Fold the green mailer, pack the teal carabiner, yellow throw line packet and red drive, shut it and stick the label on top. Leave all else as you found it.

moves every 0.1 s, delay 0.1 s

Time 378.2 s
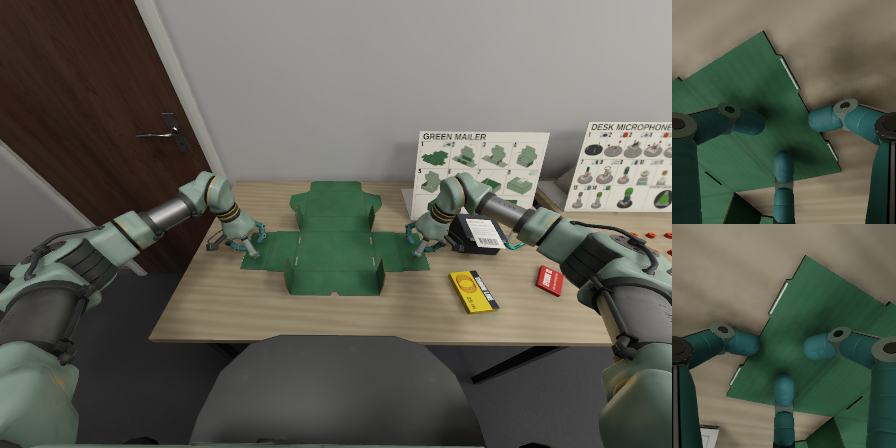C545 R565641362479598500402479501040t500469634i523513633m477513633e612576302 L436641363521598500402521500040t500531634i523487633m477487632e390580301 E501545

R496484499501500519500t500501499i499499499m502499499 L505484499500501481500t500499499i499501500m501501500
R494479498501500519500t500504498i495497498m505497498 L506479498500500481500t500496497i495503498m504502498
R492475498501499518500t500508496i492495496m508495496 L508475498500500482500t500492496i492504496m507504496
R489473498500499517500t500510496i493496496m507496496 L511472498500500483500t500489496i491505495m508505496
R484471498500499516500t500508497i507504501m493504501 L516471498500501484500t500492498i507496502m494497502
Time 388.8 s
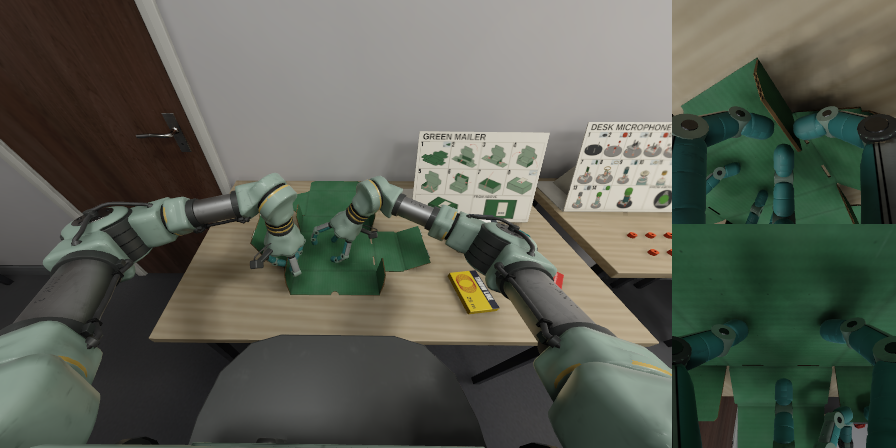C545 R495636362450587501456476414070t500457645i537521645m463521646e579585317 L470628339500600500400500500018t500517632i515491632m485491632e404573314 E501545

Lt500497500i496502500
Lt500496500i496502500m504502500
Lt500496500i496502500m504502500
Ri507499501 Lt500496500i496502500m504502500
Lt500498500i496503500m504502500
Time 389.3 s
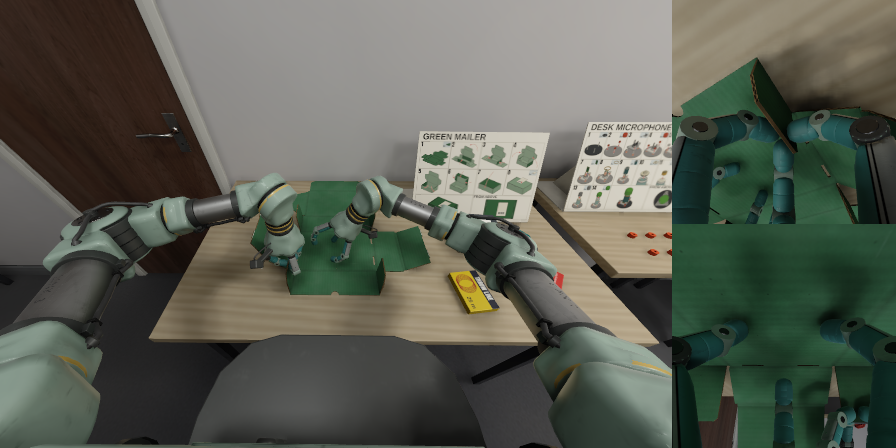C545 R495636362450587501456476414070t500457645i537521645m463521646e579585317 L470628339500600500400500500007t500511632i510494633m490494632e404573314 E501545

Lt500501500i501500500m504503500
Lm504503500
Lm504503500
Lt500496498i495503497m503503497
Lt500491494i488507492m509506491
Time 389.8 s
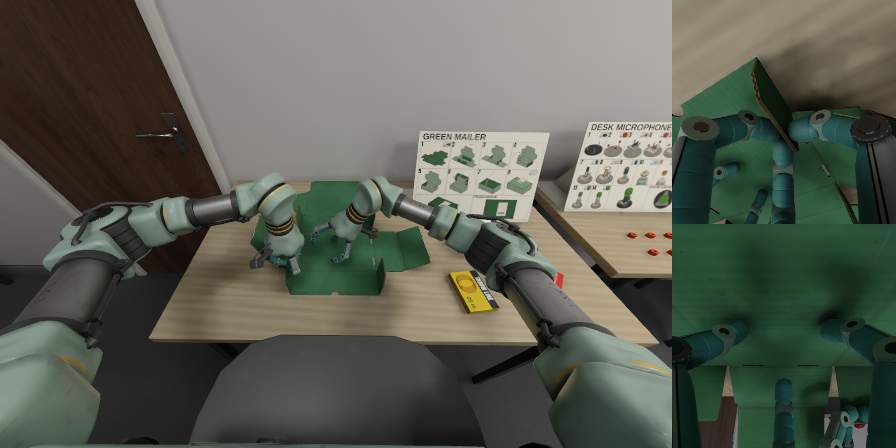C545 R495636362450587501456476414070t500457645i537522645m463521646e579585317 L470628339500600500400500500005t500513633i510494633m494496633e404572314 E501545

Lt500487491i483510486m514509485
Lt500487490i484509486m515510484
Rt500496501 Lt500487491i485510486m515510485
Ri507499502 L501499499
L502499499
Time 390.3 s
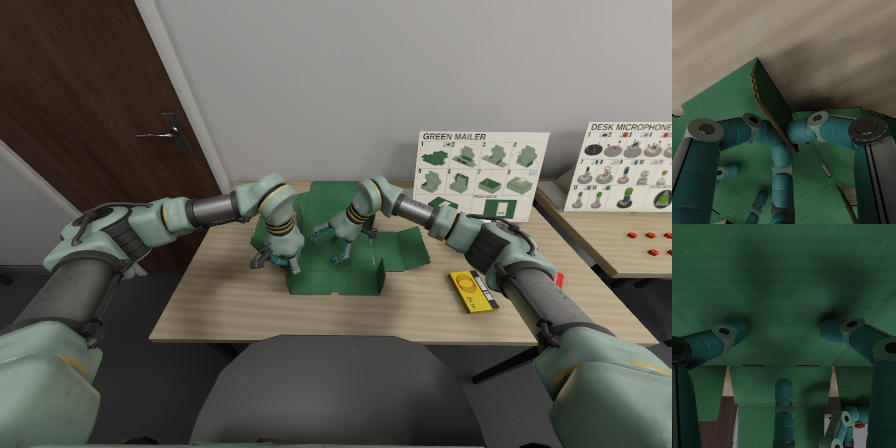C545 R495636362450587501456476414070t500457645i537522645m463521646e579585317 L470629339501600500400501500001t500510632i506495631m495495632e404573314 E501545

Lm514510486
L502499499
Ri508499501 Lm515510485
hold
hold
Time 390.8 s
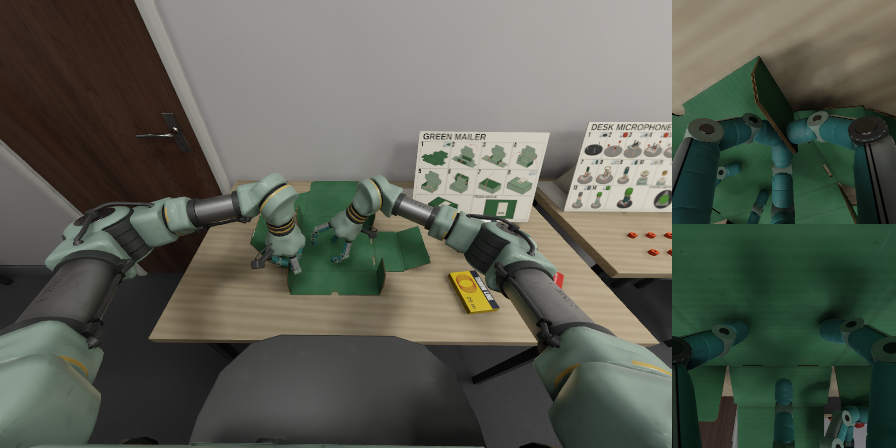C545 R495636362450587501456475414070t500457645i537522646m463521646e579585317 L470629339500600500400500500001t500510632i506495631m495495632e405573314 E501545

L500498501499500500500
L500498504497500500500
L500498508495500500500
L500498513495500500500
Rt500497500 L500499517495500501500
L500501521
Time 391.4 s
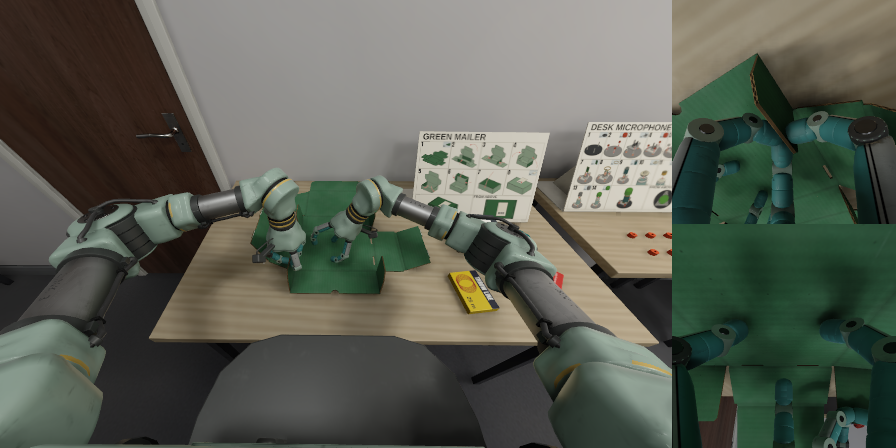C545 R495636362450587501456476413070t500457646i537521646m463521646e579585317 L471628341501600495400501500000t500510632i506495631m495495632e406572315 E501545

L500504524
L500508525m514510486
Rt500500501i510501501 L500512527
Rt500501501i510502501 L500518528
Rt500502501i511503501 L500519524
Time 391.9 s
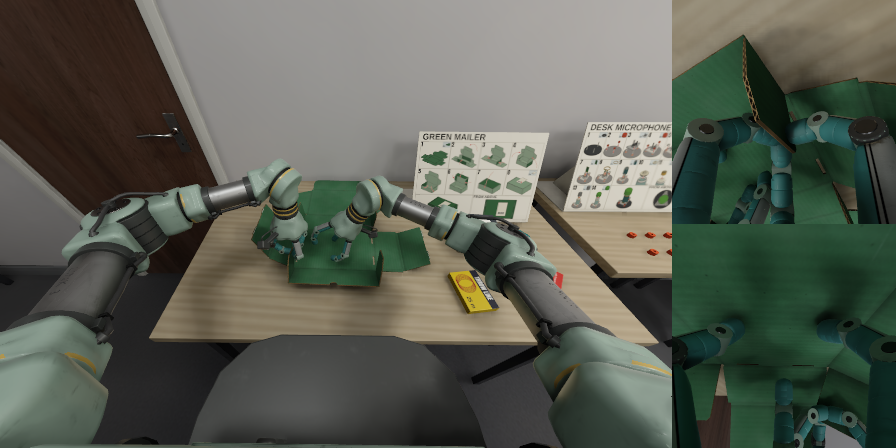C545 R495636363450587502456476413070t500455645i536519645m463521646e579585317 L471629350500600493400500500001t500510631i506495631m496495632e410571318 E501545

hold
Rt500502501i511503501
L499507501
Rt500501500
Ri511503501
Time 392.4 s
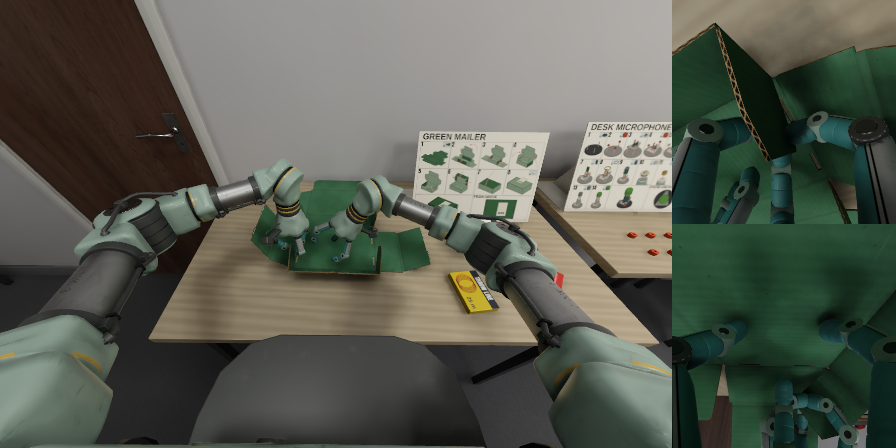C545 R495636362450587502456477413070t500456646i537521645m463521646e579585317 L471632355500600493400500500001t500510631i506495631m496495632e413572318 E501545

hold
Rt500502500 Lt500491494i488508490m511508490
Ri512503501 Lt500497498i496503497m504503497
Lt500501500i501500500m499500500
Lt500502500i502499500m498499500
Lt500504501i503498500m497498500
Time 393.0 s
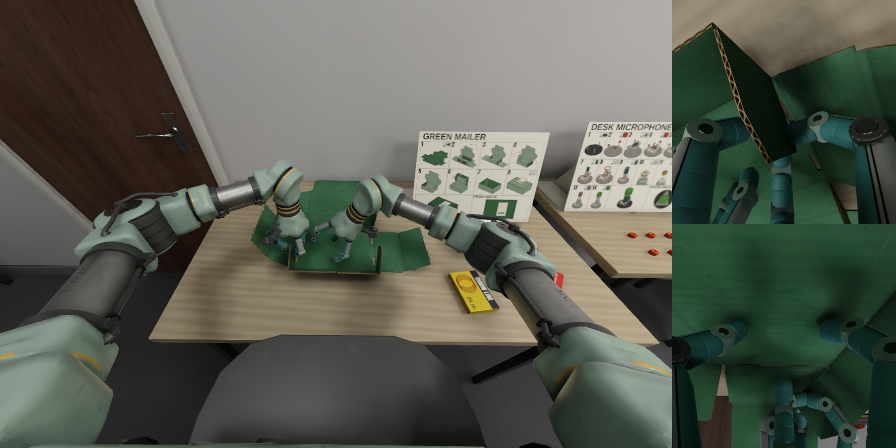C545 R495636362450587502456476413070t500457645i537521645m463521646e579585317 L471633355500600493400500500002t500510631i507495631m495495632e413572318 E501545

Lt500506501i505497500m493496500
Ri512503501 Lt500509501i509495501m489495500
Lt500506501
hold
Lt500501500
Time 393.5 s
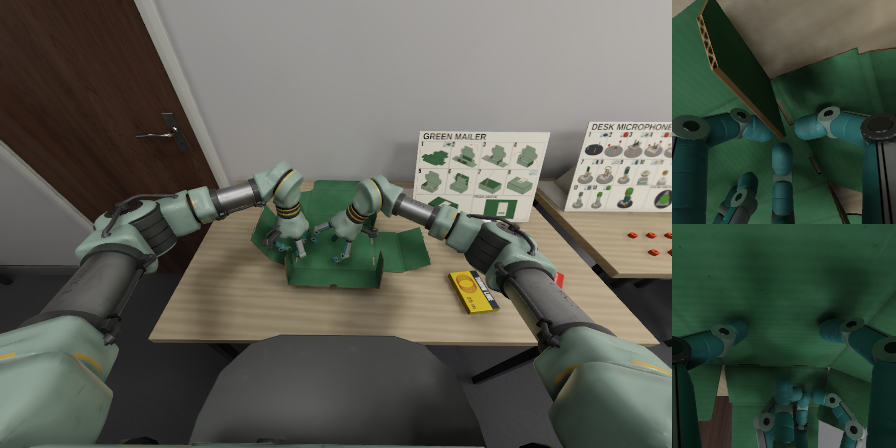C545 R495636362450587501456476413070t500457645i537521645m463521646e579585316 L470634355500600493400500500021t500520632i515490632m485490632e413573318 E501545

L500498499500501500500t500501500
Ri513503501 L501495499501502500500i501500500m499500501
Rt500502500 L502491503502504500500
Ri513504501 L501488521504504500500
L500488542505503499500
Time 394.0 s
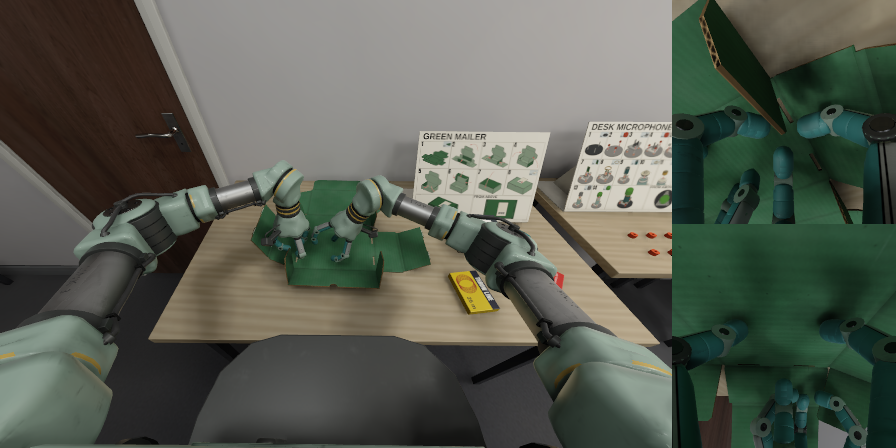C545 R495636362450587501456476413069t500457645i537521645m463521646e579585316 L471633355500600494400500503026t500521632i518489633m482489633e413572318 E501545

L499490559505501499500
Ri513504502 L500492564505500500500
L501494560
L501495552
Rt500500501i514504502 L501496543501500500500
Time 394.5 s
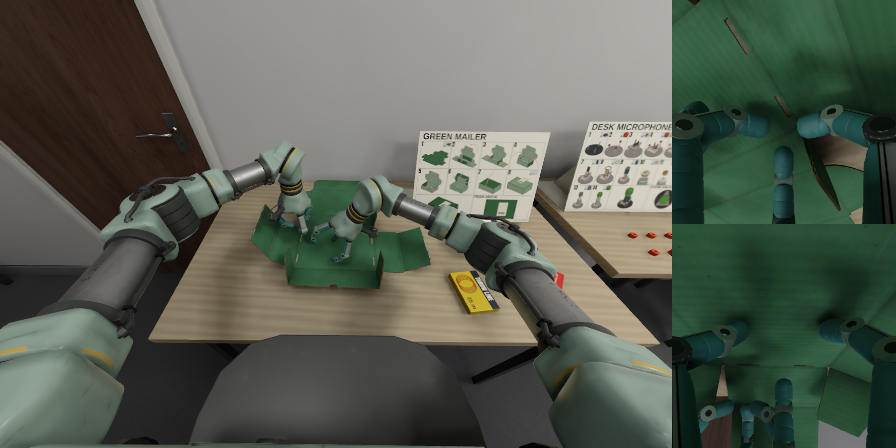C545 R495636362450587501456476413069t500458645i537521645m463521646e579585316 L471630377500600499400500504026t500521632i518489633m482489633e424567322 E501545

L501497535t500496500i497502500m504503500
L501497522t500495500i496503500
Ri514505502 L500498511t500495500i496503500m505503500
Lt500496500i496503500m505503499
Rt500499500 Lt500496500i496502500m505503500
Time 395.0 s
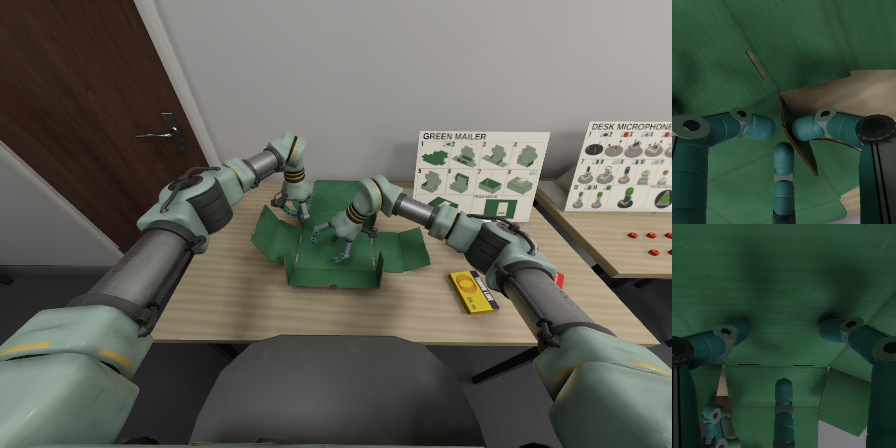C545 R495636362450587501456476413069t500458646i537521645m463521646e578585316 L471629389500600499400500504016t500516632i514492633m486492633e440564325 E501545

Lt500496500i496502500m505503500
L500499498t500496500i495502500m504503500
Lt500496500i496503500m505503500
Rt500499500 Lt500501500i496503500m501500500
Ri515505501 Li495503500m500500499
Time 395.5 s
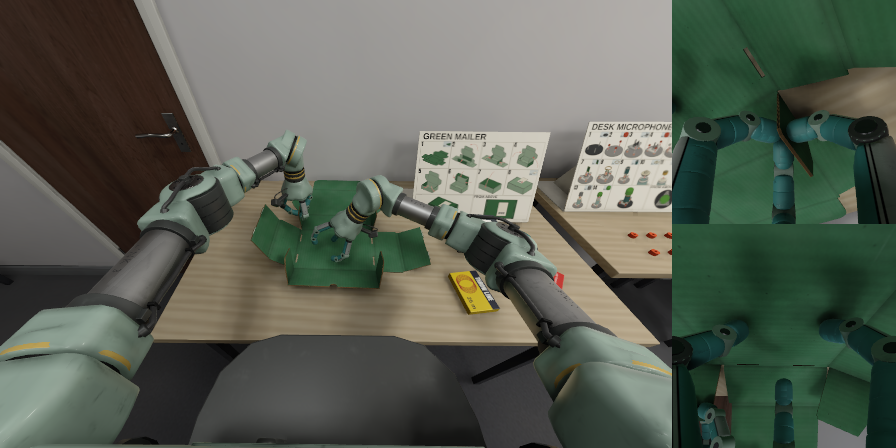C545 R495636362450587501456476413069t500458646i537521646m463521646e579585316 L471629389500600500400500504005t500511633i509495633m492495634e440564325 E501545

Lt500499499i497502499m501501498
Rt500499500i515506501 Lt500493496i494504494m508505494
Lt500488493i489507488m514508489
Lt500486490i484510484m517510485
Li485510485
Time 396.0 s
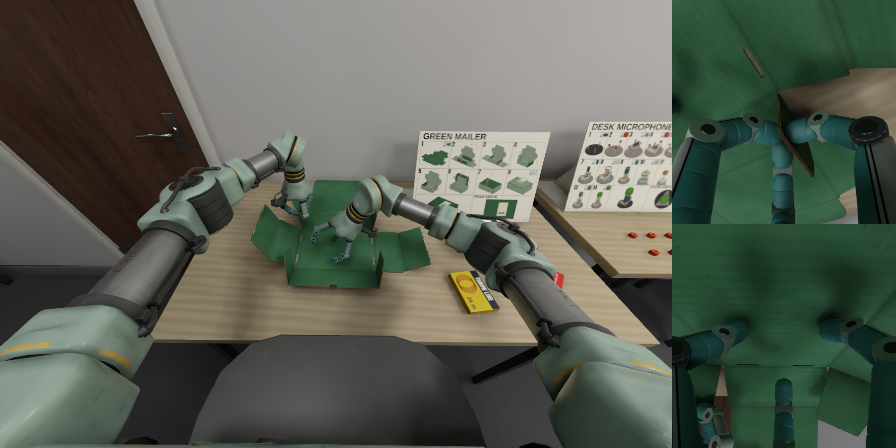C545 R495636362450587501457476413069t500458645i537521645m463521646e579585316 L471629389500600500400500504001t500510632i506495632m494495632e440564325 E501545

L500498498
L501498498
L502498498
Ri516507501
Rt500498500
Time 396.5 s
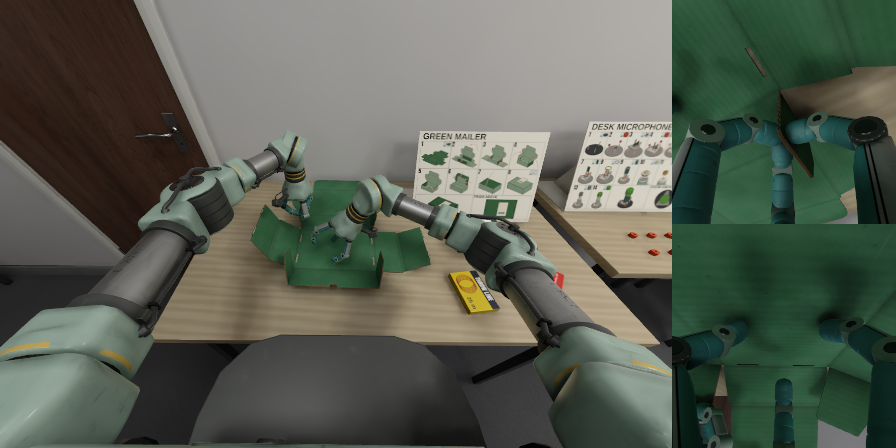C545 R495636362450587501457476413069t500458645i537521645m463521646e578585316 L472629389500600500400500504001t500510632i506495632m495495632e440564325 E501545

hold
L500498496502500498500
L500498492505500496500
L499498487509500493500
L498498483511501491500
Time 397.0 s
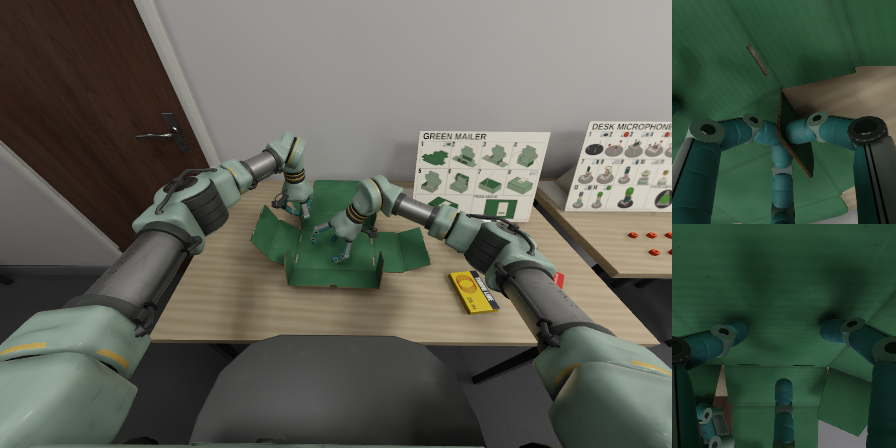C545 R495636362450587500457475413069t500458645i537522645m463521646e578585316 L472629388502600503400502504000t500510632i506495632m495495632e437565325 E501545

L498500479
L499502476
L501505474500500499500
Rt500498501i512502502 L501509472498500500500
Ri510499502 L501514471496500501500t500488492
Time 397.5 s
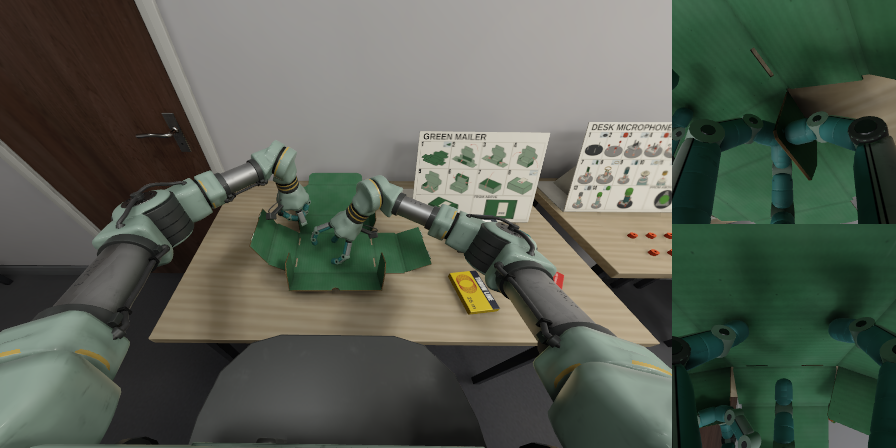C545 R495636361450587500457475414074t500458645i542528645m463521646e579585317 L471629382509599512400508505001t500510631i505495632m495495632e421569321 E501545

R502504499501500501500t500502500i500495502m505497499 L501519470
R509493500501501505500t500508499i490490500m511494498 L500524472496500501500
R518478502501502510500t500514497i482486497m517490495 L500528476
R528459504502503516500i483487496m514492495 L500532480
R535446504501503520500t500491501i504501500m490506502 L500535483
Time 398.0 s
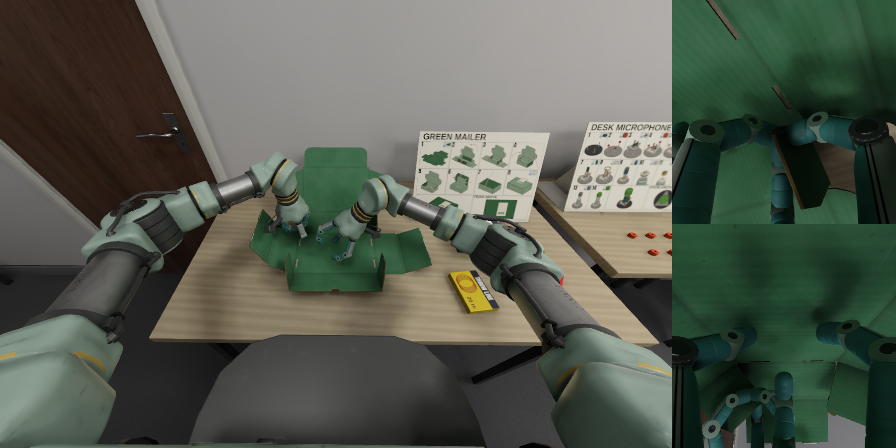C545 R498633362445584500457472414047t500468643i530518645m475514642e581585316 L471633373508599510400508504001t500510630i505494632m495494632e416572319 E501545

R539447504498505523500 L500529489
R541453505494507526500i510506502 L500520494
R540464504488510529500t500496501
R540473502484512531500
R539482502481513532500
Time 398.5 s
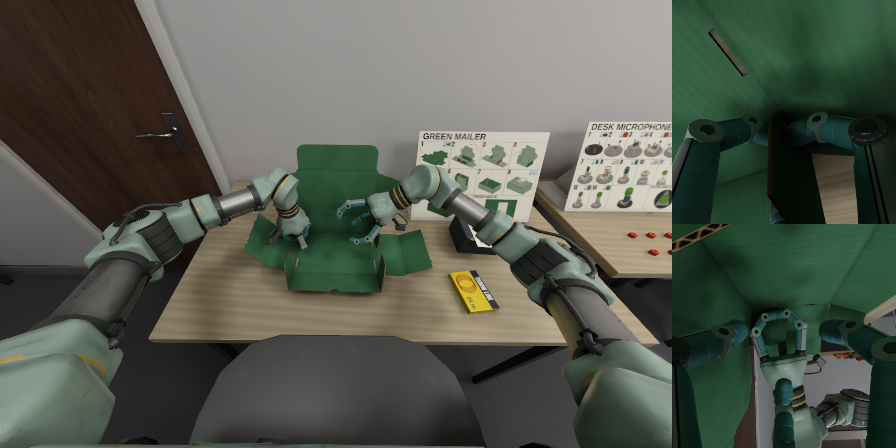C545 R512614363421562502462453420069t500457645i536521645m463521645e598587307 L471640369508599509400507504001t500510631i506495632m495495632e414577317 E501545

R536488502481513531500e512534471
R528500503485511525500e504531477
R519512503490507517500 Le505507500
R509522504495504509500
R503525503
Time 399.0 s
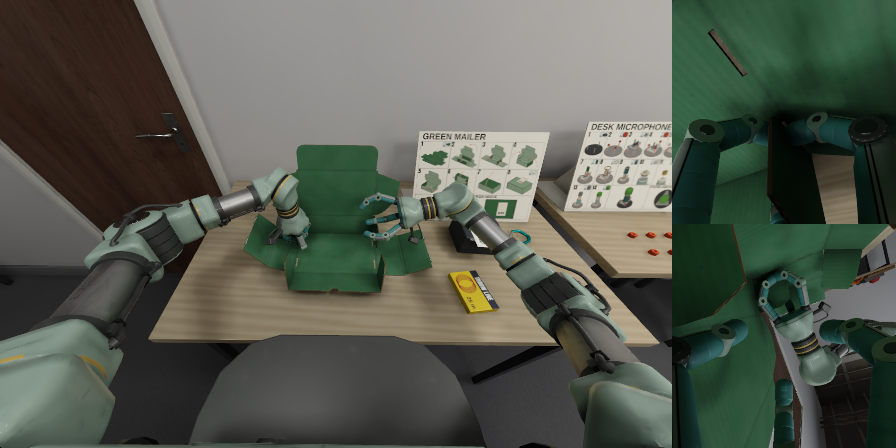C545 R523612365405532505472426438070t500457646i537521645m463521645e604598297 L471641369508599509400507504001t500510631i506495632m495495632e414578317 E501545

R500519502
R499517500
Rt500488501 Lt500488492
Rt500484502
Rt500481502
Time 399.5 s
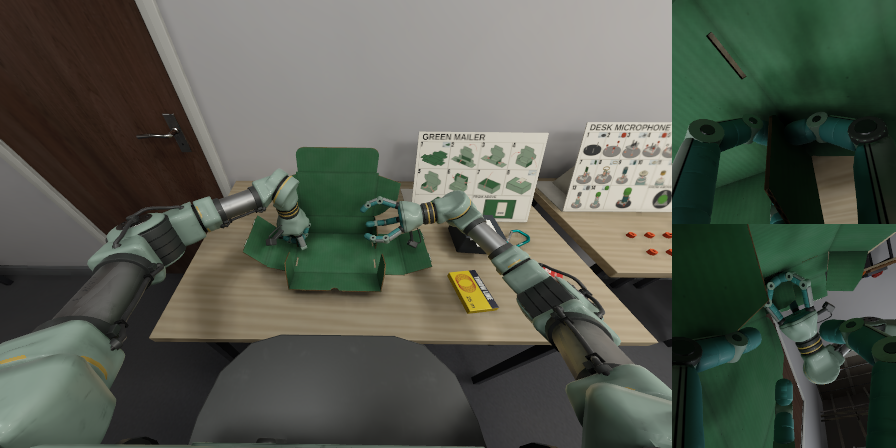C545 R524615366405530506473426438061t500470643i537521645m463521645e603601297 L471641370508599509400507504000t500509631i506495632m495495632e415579317 E501545

Rt500478502
Rt500476502 L500502500t500494496i492506493m508506493
Rt500474502 Lt500501500i499500500m501500500
Rt500473502 Lt500502500i501499500m499499500
Rt500472501 Lt500503500i502498500m498499500
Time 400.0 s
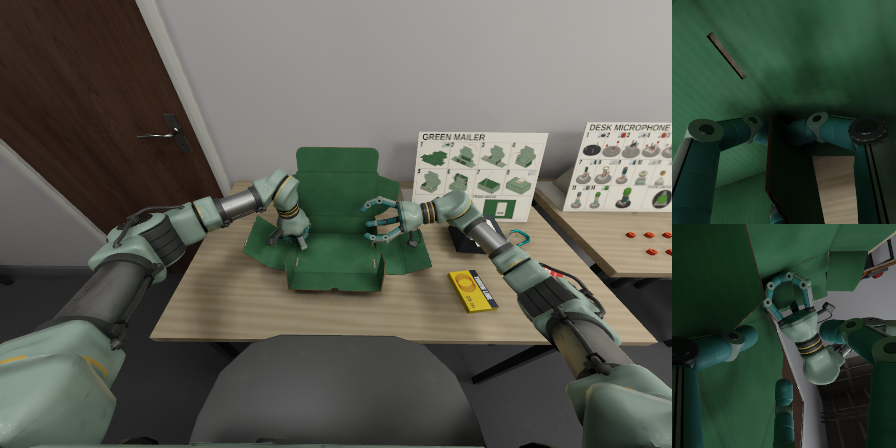C545 R524615367405530506472427438064t500465644i537521645m463521645e603601297 L471641370508599509400507505002t500510631i506494632m494494632e415579318 E501545

Rt500472500 Lt500504500i503498499m497498499
Rt500472500 Lt500509502i508496500m492496500
Rt500472500 Lt500513503i509496500m490496501
Rt500474499 Lt500513503i508497501m491497501
Lt500510501
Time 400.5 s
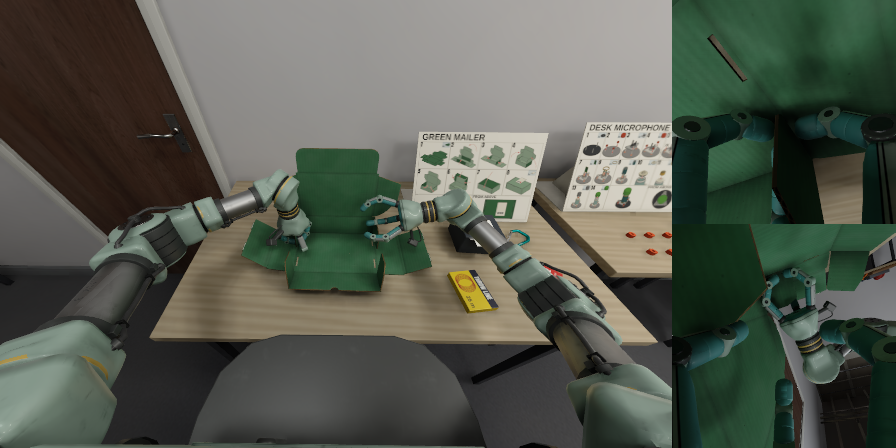C545 R524614367405531507472428437070t500457646i537521645m463521645e603600297 L471642370508599508400507504021t500521632i515490632m486490632e415579318 E501545

Lm495499501
L500499498499500501500i501500500
Rt500479499 L502497492497499503500t500501501
L502490482495498504500t500495501m499500500
Rt500480499 L501480471494498505500t500503501i498502498m503502498
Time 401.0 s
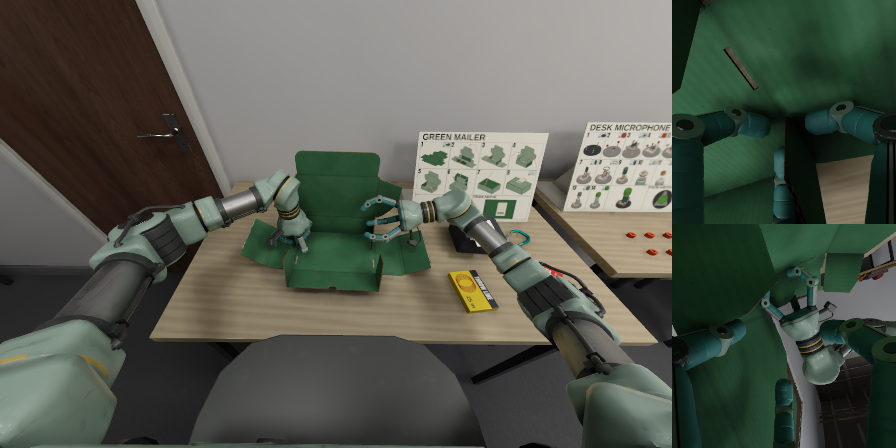C545 R524614367405530507473428437071t500455645i537521645m463521645e603600297 L471641368506600507400506504031t500528633i518489633m481489633e415579318 E501545

L498473463494499505500t500495496i491506494m510506494
L497472458495500504500t500491494i486508490m515509490
Rt500480500 L497476459t500495500i503498502m497498502
L498482463t500499503
Rt500481500 L498486469
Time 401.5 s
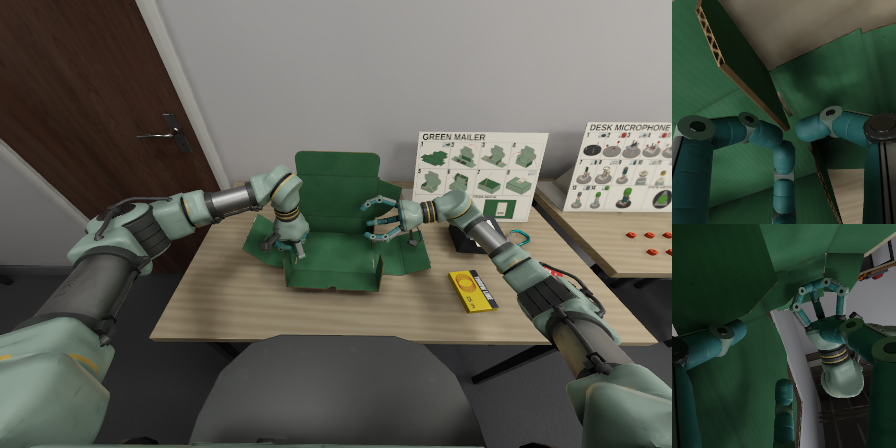C545 R524614367405530507473428437071t500456645i537521645m463521645e603600297 L471632353501600501400501503015t500520630i511493629m489494629e411573318 E501545

L499489473
L499491480t500494500i496502501m504502501
Rt500481500 L500495487t500493500i496502500m504502500
Rt500482500 Li496503500m505503500
Lt500496500i495503500m505503500
